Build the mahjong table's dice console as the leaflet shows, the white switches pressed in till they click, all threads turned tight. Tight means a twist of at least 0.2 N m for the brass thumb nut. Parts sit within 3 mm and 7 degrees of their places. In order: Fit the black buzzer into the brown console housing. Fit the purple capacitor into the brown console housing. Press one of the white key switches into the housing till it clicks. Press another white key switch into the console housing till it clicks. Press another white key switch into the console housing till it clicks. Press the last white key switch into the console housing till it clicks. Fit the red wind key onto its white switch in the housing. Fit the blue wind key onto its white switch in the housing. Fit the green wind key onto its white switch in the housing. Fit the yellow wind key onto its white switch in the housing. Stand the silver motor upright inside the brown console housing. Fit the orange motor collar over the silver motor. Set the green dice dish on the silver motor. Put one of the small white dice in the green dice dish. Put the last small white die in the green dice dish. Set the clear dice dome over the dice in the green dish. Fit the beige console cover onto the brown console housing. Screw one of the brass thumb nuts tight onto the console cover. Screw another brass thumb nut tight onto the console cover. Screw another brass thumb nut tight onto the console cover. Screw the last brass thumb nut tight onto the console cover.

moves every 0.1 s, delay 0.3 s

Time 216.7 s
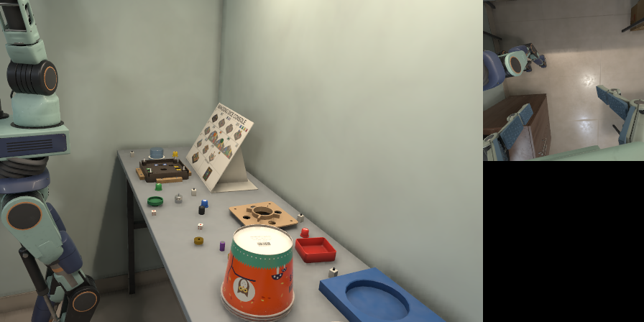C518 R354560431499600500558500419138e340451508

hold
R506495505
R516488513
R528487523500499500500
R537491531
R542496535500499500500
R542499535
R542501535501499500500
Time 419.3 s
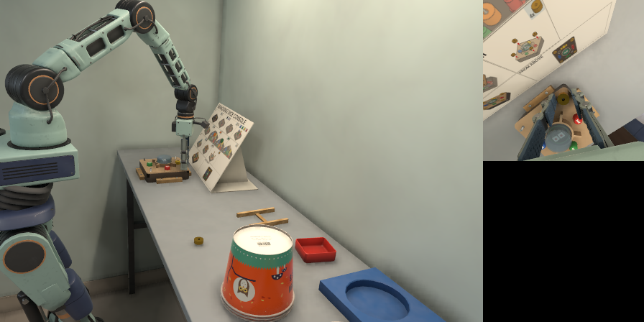C518 R450616601502600500523499403036e418485547

R500500500500440501500e520507484
R500500500500440500500
R500500500500440500500
R499500500499440500500
R500500500499440500500
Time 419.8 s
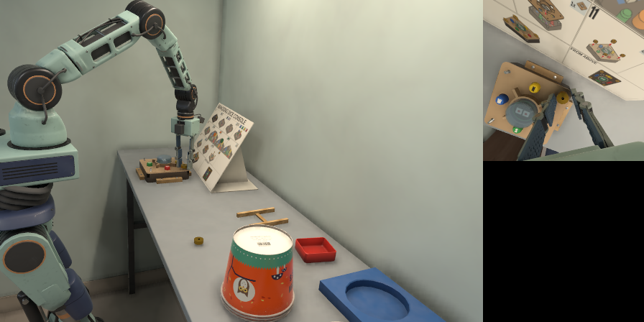C518 R450616601502600500599498489036e427488540

R500500500500441500500
R500500500500441501500
R499500500500441501500
R500500501500440500500e515513487
R500501500500440500500
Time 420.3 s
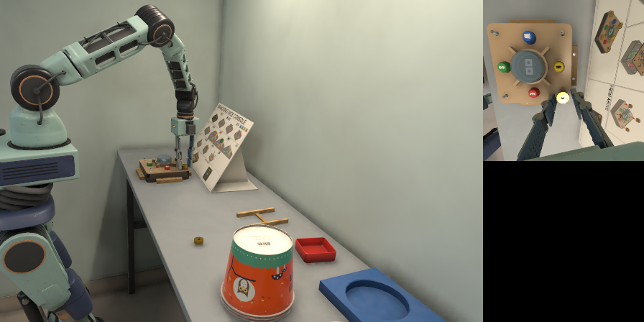C518 R450616601501600500562499578036e435493533

R500500500500441500500
R500500500500440500500
R499500500500442500500
R500500500500451500500e510514491
R500500500500462500500
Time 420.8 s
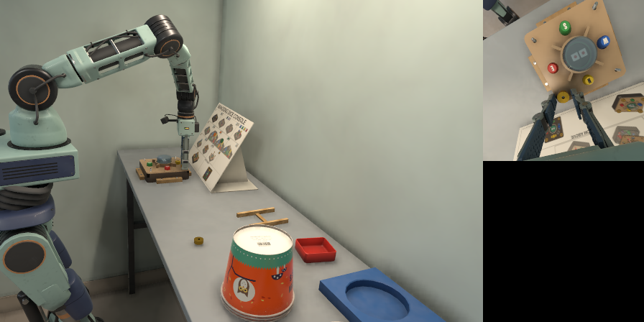C518 R450616601501600500457501590036e442500528

R500500500500474500500e507511494
R500500500500482500485
R500501500500491500500
hold
hold
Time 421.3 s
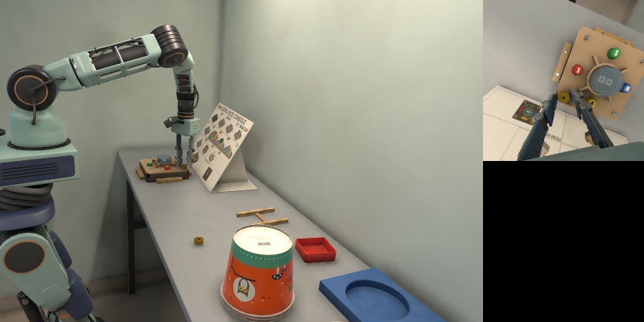C518 R450616601501600499411501545036e446505524

R500500500500500500500
hold
R500500500500500500494
hold
hold
hold
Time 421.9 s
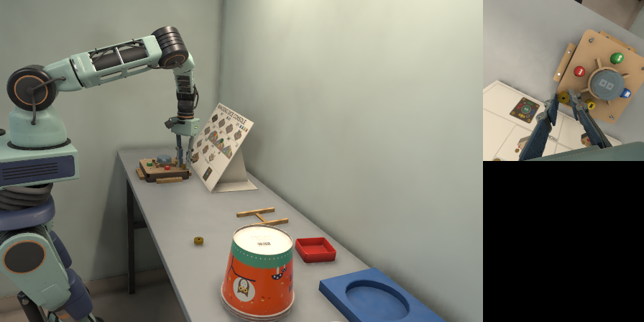C518 R450616601501600500410501543026e446506524

hold
R500500500500525500500
R500500500500550500500
R500500500500559500500
R500500500500560500500e491488508
R500500500500559500500
R500500500500559500500
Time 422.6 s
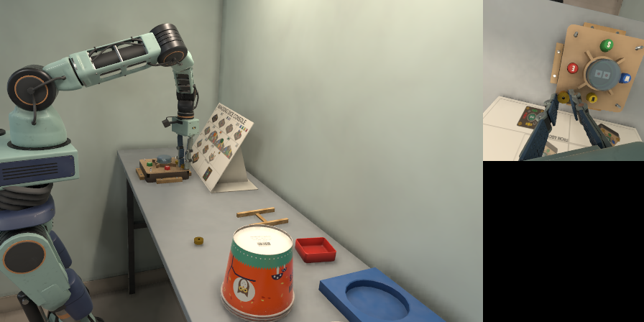C518 R450616601501600500449501586026e443501526

R500500500500560500500
R500500500500560500500e488489511
R500500500500559499500
R501500500500560500500
R501500500500561500500
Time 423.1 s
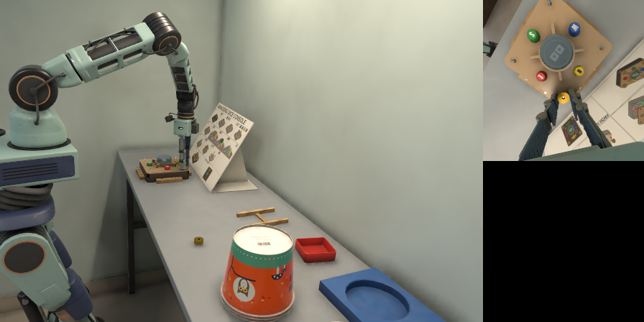C518 R450616601501600500545500590026e437495531

R501500500499560500500e487492512
R501500500499559500500
R501501500500560500500
R501501500500560499500
R502501500500561499500
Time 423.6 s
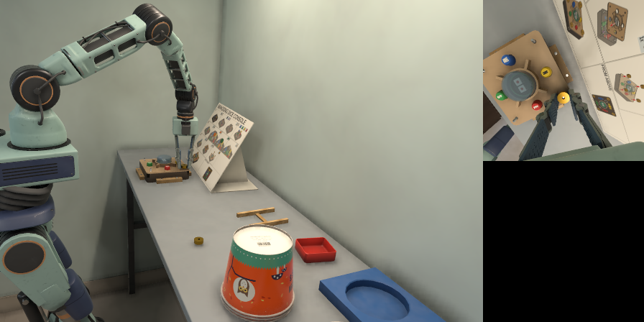C518 R450616601501600499599499488026e430490538

R502501500500560499500
R502501500500559499500e486496512
R502501500500560499500
R502501499500560499500
R502501499500560499500
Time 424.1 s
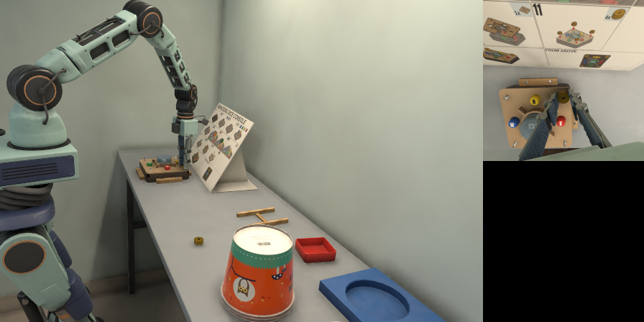C518 R450616601501600500532499405026e421486544

R503501499500560499500
R503501499500560499500
R503501499500559499500
R502501499500559499500
R502501499500559499500e484502511
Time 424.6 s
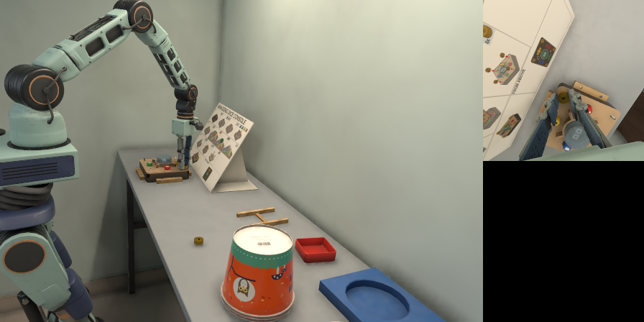C518 R450616601500600500437500422026e412485551

R503501499500561499500
R503501499500559499500
R503501499500549499500
R503501499499537499500e483505513
R503501499499526499500e482507514
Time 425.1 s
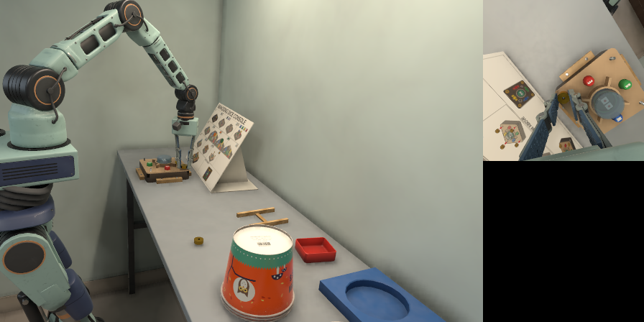C518 R449616601500600500403500523026e403486557

R503501499499518499510e484507512
R503501499500510499500
hold
hold
R499500499499495499500
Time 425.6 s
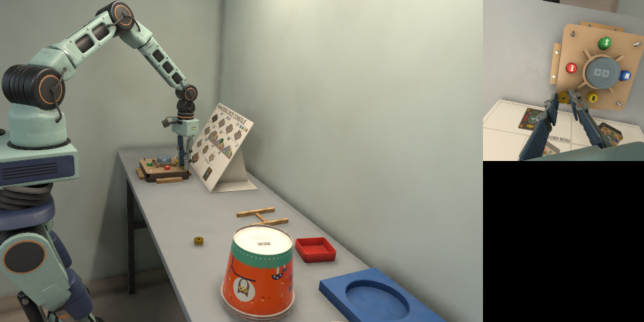C518 R450616602500600500429500571031e396489562

R499500499499475500500
R499500500499453500500
R501500500500442500500
R500500500500440501500
R500500500499440501500
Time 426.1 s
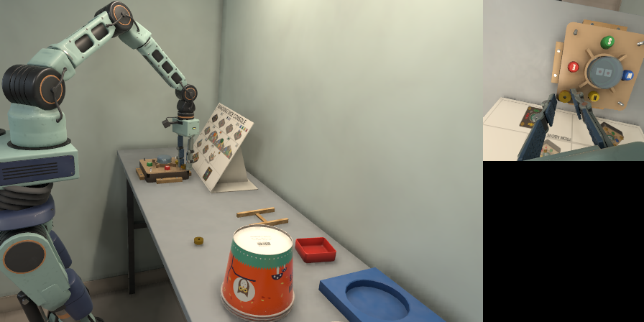C518 R450616601501600499409501542036e398488561

R499500500499440500500
R499500500500441500500
R500500500500441501500
R500500500500440501500
R500500500500440500500
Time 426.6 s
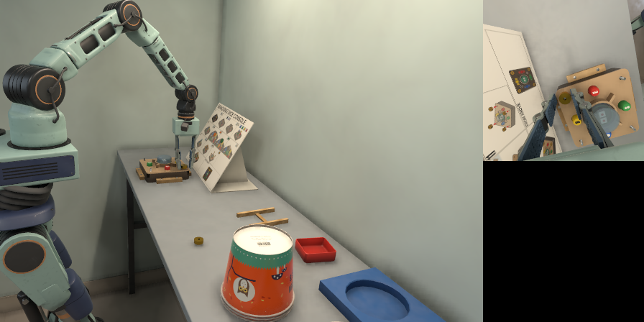C518 R450616601501600499416501446036e407485555

R499500500500440500500
R499500500499441500500
R500500500499441500500
R500500500499441501500
R500500500500441501500e520506485
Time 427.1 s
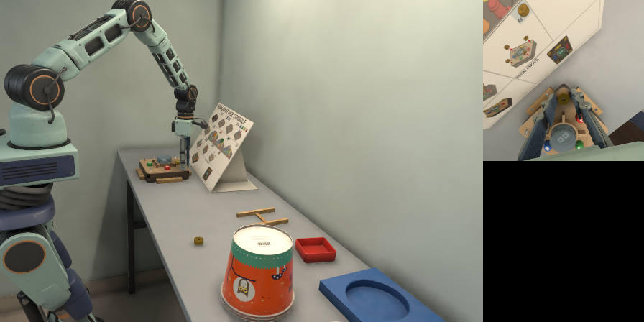C518 R450616601502600500523499403036e415485548

R500500500500441500500
R500500500500440500500
R499500501500440500500
R500501500500440500500
R500500499499441500500
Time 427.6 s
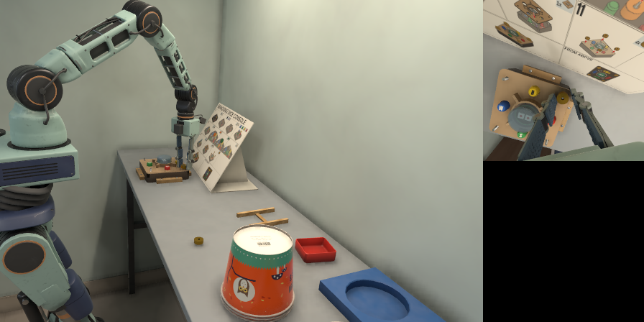C518 R450616601502600500594498467036e425487541

R500500500499440500500
R500500501500440501500
R500500501500440501500e517512485
R500500499500441500500
R499500500500441500500
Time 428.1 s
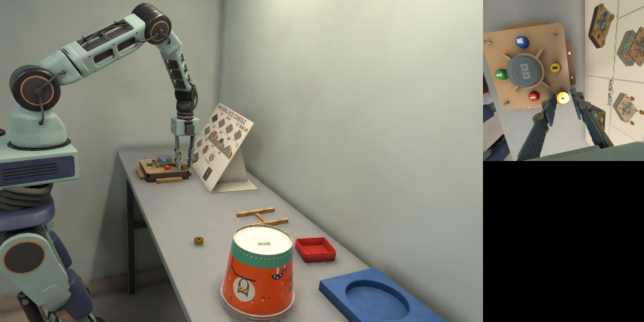C518 R450616601502600500570499571036e433492535

R499500500500440500500
R500500500500440500500
R500500500500442500500
R500500500500451500500
R500500500500462500500e508510493
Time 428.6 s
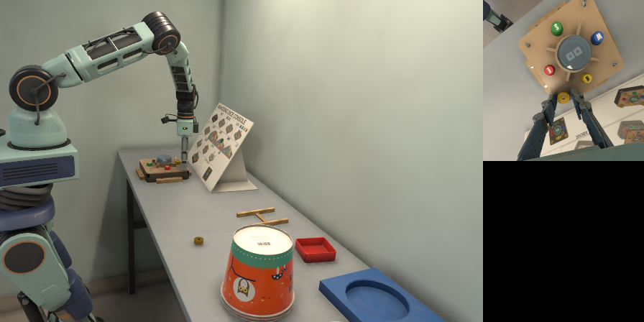C518 R450616601501600500467501594036e440498529

R500501500500473500500
R500501500500482500479
R499500500500491500500
hold
hold
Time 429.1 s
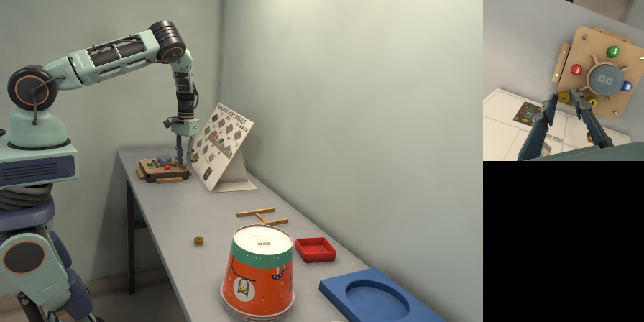C518 R450616601501600500411501545035e444503526

hold
hold
hold
hold
R501500500500524500500
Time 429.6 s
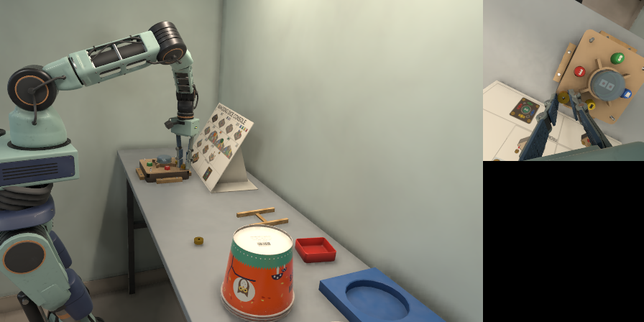C518 R450616601501600500410501543025e444503526

R501500500500548500500
R501500500500558500500
R501500500500557500500e491489507
R500500500500557500500
R501500500500558500500
R501500500500557499500
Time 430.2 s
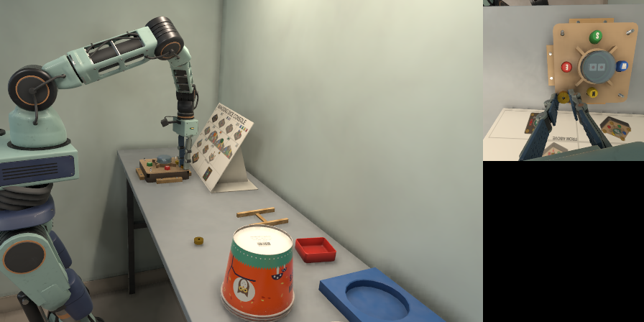C518 R450616601501600500466501594025e440498529

R501500500500557499500
R501500500500557499500
R501500500500558500500e488492510
R501501500500557500500
R501501500500557499500
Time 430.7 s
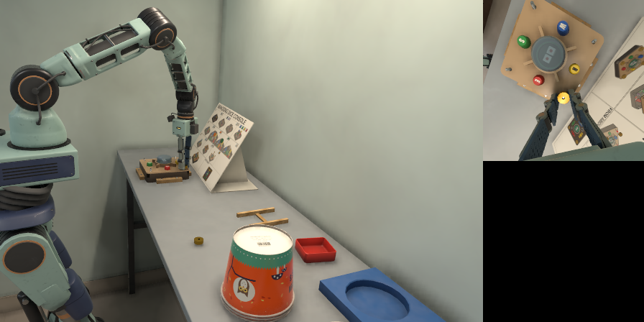C518 R450616601501600500558500581025e433492535

R501501500500558499500
R501501500500558499500
R502501500500558499500
R502501500500558500500
R502501500500558500500
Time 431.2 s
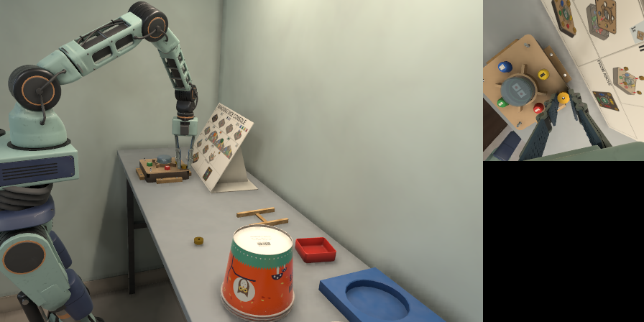C518 R450616601501600500599499488025e425488541

R502501500500558499500e486497512
R502501500499558499500
R502501499500557499500
R502501499500557499500
R502501499500558499500
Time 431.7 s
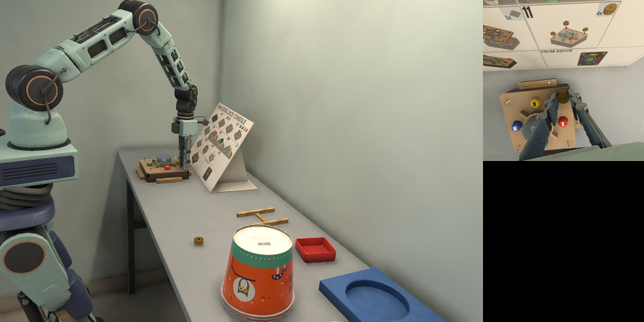C518 R450616601500600500525500403025e417486547

R502501499500558499500
R503501499500556499500
R503501499499547499500
R503501499499537499500
R503501499500527499500
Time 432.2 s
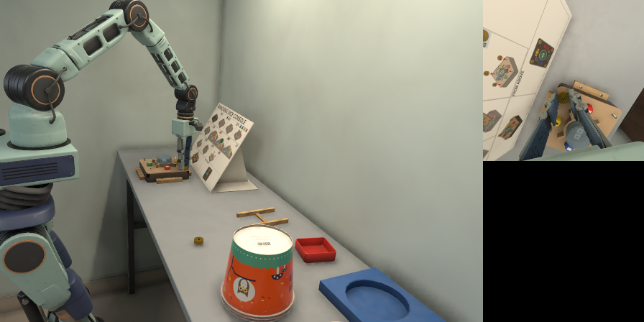C518 R450616601500600500428500431025e408485554

R503501499500520499500
R503501499500517499500
R503501499500516499500
R503501499500515499500
R503501499500516499500
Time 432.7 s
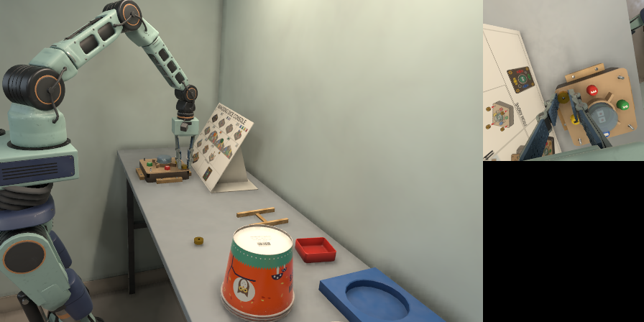C518 R449616601500600500404500472025e404486557

R503501499500516499500
R503501499500516499500
R503501499500516499500
R503501499500516499500
R503501499500513499500
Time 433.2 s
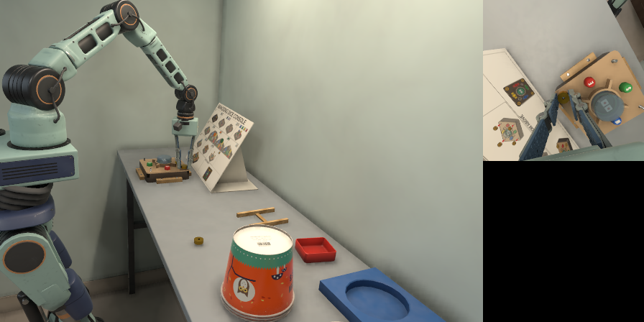C518 R449616601500600500400500501025e401487559

R500500500500500500500
hold
hold
hold
hold
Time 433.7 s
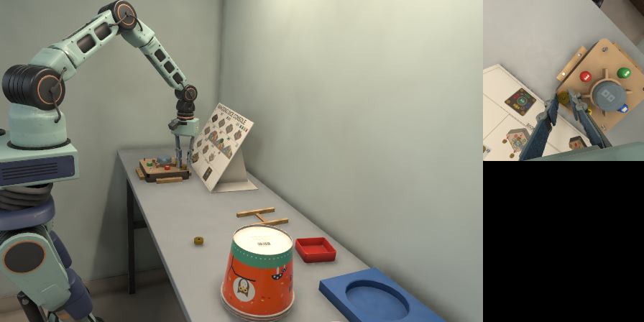C518 R449616601500600500401500516025e400487559

R501500500500500500500
R502500499500506499500
R503501499499514499500
R503501499499518499500
R503500499500519499500
R503500499500519499500
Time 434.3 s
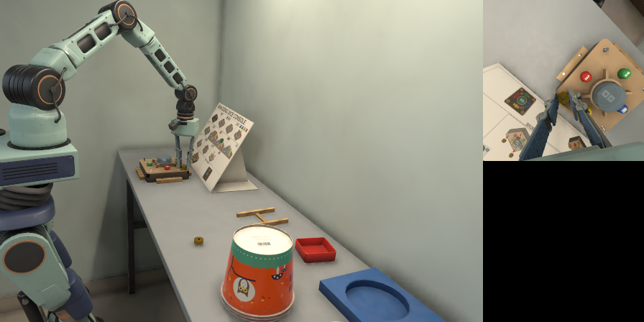C518 R449616601500600500403500524026e399488560

R503500499500518499500
R503500499500518499500
R503499498500517499500
R503499498499511499500
hold
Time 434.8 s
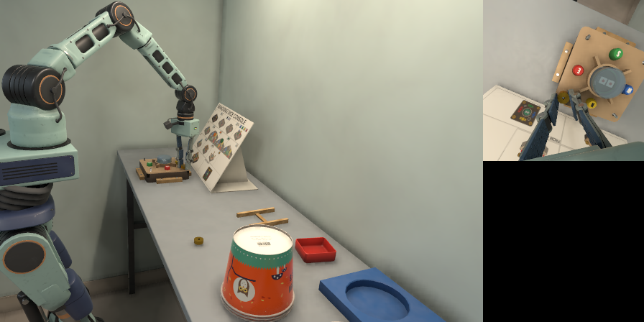C518 R449617602500600500416500555024e396489562

hold
R503499498500505499500
R503499498500510499500e494502504
R503500498500512499500e489505507
R503499499500512499500e488507508
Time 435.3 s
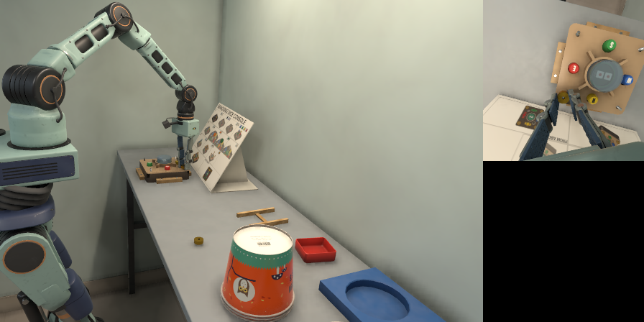C518 R450616601501600500424501565024e395489563

R502499499500508499500
hold
hold
R500500500500500500500
hold
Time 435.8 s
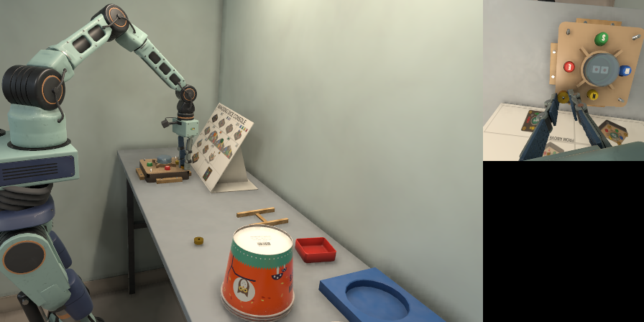C518 R450616601501600500431501573024e392491565

hold
hold
R500500500500500500510
R500500500500500500509
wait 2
R500494499500501500500
R501480498499502499500e487493500
